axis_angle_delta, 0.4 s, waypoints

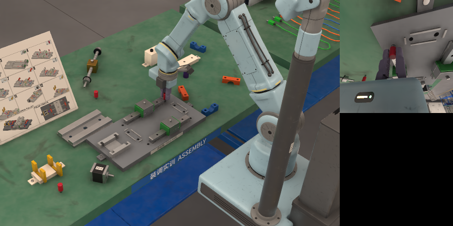R 507 37 47, 1 0 -100, -100 0 -1, 13. Base. Camera -554 1141 1217, 53 -56 -63, -70 -71 4

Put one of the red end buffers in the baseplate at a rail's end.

position: 0.0 0.0 -0.9; gripper: 0.0
base: 0.0 0.0 0.0
